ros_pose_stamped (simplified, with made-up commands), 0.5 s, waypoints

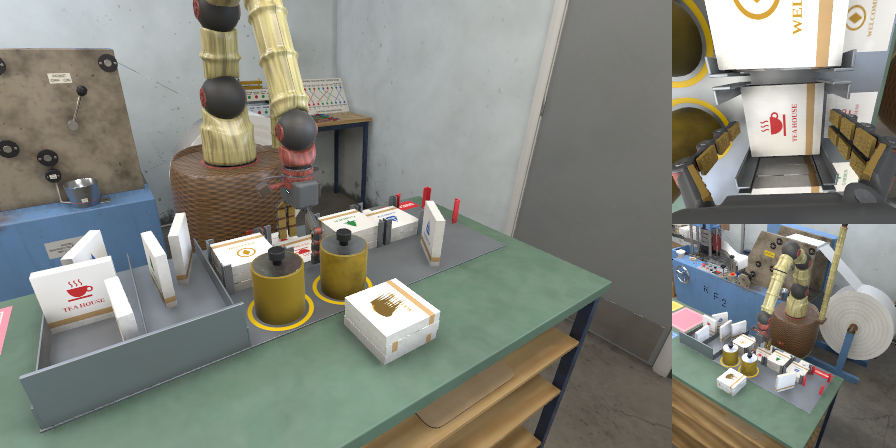R 489 10 24, -1 0 -100, -100 0 1, 132. Base. Camera 1180 -327 456, -76 48 -43, 53 85 1
pose: {position: {x: 0.4891, y: 0.0102, z: 0.0236}, orientation: {x: 0.707, y: -0.707, z: -0.002, w: 0.003}}
gripper: {position: 0.1320}
base: {forward: 0.0000, left: 0.0000, turn_left: 0.000}

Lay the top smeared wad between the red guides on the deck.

pose: {position: {x: 0.4984, y: 0.0111, z: 0.1218}, orientation: {x: 0.687, y: -0.727, z: 0.001, w: 0.001}}
